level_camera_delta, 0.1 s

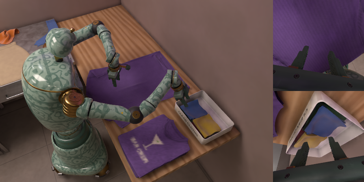R 266 1048 793, 49 86 -15, 30 0 95, 51. L -165 1052 967, 0 100 1, -29 1 -96, 50. Base. Camera 1984, -3 77 64, 100 3 0

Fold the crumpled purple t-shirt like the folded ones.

R500500500 L500500500 B500500505
